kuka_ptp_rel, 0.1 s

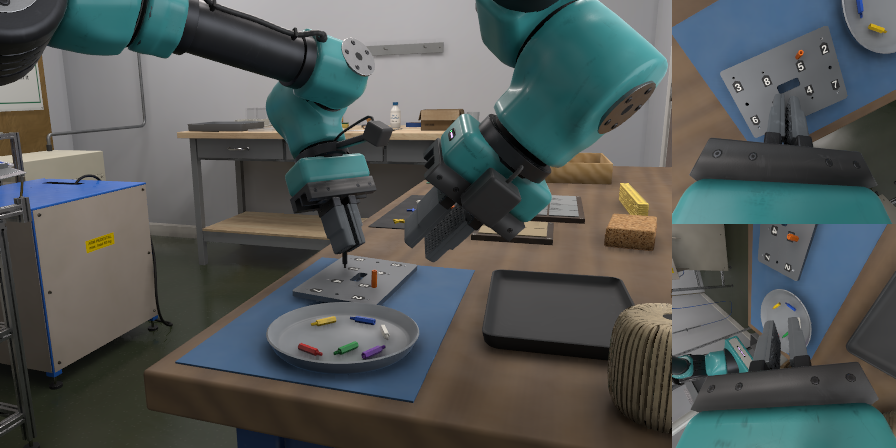R joints -7 51 71 26 65 138, 708 -92 95, -13 67 -73, 57 -55 -61, 14. L joints -10 69 40 10 80 -100, 800 70 47, -17 -47 -87, -94 33 1, 4. Camera 249 -349 224, 77 60 -22, 62 -79 -2

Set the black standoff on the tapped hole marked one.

L: PTP_REL {A1 0.03, A2 0.10, A3 0.08, A4 -0.06, A5 -0.16, A6 -0.07}
L: GRIP(19.3)
